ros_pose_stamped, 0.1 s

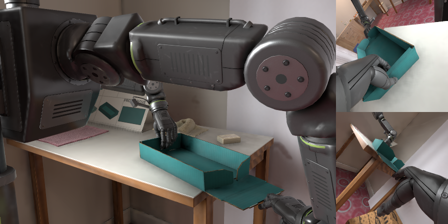R 284 -464 703, 39 38 -84, 60 59 54, 81, tips 13 -11 103, 18 89 104, 3 90 105, -10 90 102, -24 88 86. L 473 -47 767, 6 12 -99, 47 87 13, 3, tips 13 -33 103, 16 -50 104, 4 -49 104, -10 -47 100, -23 -50 91. Base. Camera -332 -597 1082, 82 53 -20, 54 -84 -1
right_pose: {position: {x: 0.2839, y: -0.4641, z: 0.7035}, orientation: {x: 0.370, y: 0.885, z: 0.260, w: 0.111}}
right_gripper: {position: 0.0806}
right_thumb: {thumb_x: 0.0130, thumb_y: -0.0107, thumb_z: 0.1030}
right_index: {index_x: 0.0178, index_y: 0.0893, index_z: 0.1041}
right_middle: {middle_x: 0.0033, middle_y: 0.0900, middle_z: 0.1051}
right_ring: {ring_x: -0.0104, ring_y: 0.0902, ring_z: 0.1022}
right_little: {little_x: -0.0238, little_y: 0.0878, little_z: 0.0858}
left_pose: {position: {x: 0.4732, y: -0.0471, z: 0.7670}, orientation: {x: 0.244, y: 0.967, z: 0.065, w: 0.016}}
left_gripper: {position: 0.0034}
left_thumb: {thumb_x: 0.0127, thumb_y: -0.0332, thumb_z: 0.1030}
left_index: {index_x: 0.0159, index_y: -0.0495, index_z: 0.1040}
left_middle: {middle_x: 0.0037, middle_y: -0.0489, middle_z: 0.1038}
left_ring: {ring_x: -0.0097, ring_y: -0.0473, ring_z: 0.0996}
left_little: {little_x: -0.0225, little_y: -0.0500, little_z: 0.0912}
base: {forward: 0.0000, left: 0.0000, turn_left: 0.000}

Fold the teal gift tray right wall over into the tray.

right_pose: {position: {x: 0.2855, y: -0.4629, z: 0.7215}, orientation: {x: 0.361, y: 0.889, z: 0.262, w: 0.107}}
right_thumb: {thumb_x: 0.0126, thumb_y: -0.0108, thumb_z: 0.1030}
right_index: {index_x: 0.0177, index_y: 0.0892, index_z: 0.1042}
right_middle: {middle_x: 0.0033, middle_y: 0.0899, middle_z: 0.1052}
right_ring: {ring_x: -0.0104, ring_y: 0.0905, ring_z: 0.1019}
right_little: {little_x: -0.0238, little_y: 0.0881, little_z: 0.0860}
left_pose: {position: {x: 0.4739, y: -0.0461, z: 0.7626}, orientation: {x: 0.244, y: 0.967, z: 0.066, w: 0.016}}
left_gripper: {position: 0.0000}
left_thumb: {thumb_x: 0.0129, thumb_y: -0.0602, thumb_z: 0.0880}
left_index: {index_x: 0.0167, index_y: -0.0288, index_z: 0.0937}
left_middle: {middle_x: 0.0038, middle_y: -0.0422, middle_z: 0.1009}
left_ring: {ring_x: -0.0095, ring_y: -0.0458, ring_z: 0.0991}
left_little: {little_x: -0.0225, little_y: -0.0501, little_z: 0.0912}
base: {forward: -0.0002, left: 0.0001, turn_left: 0.000}
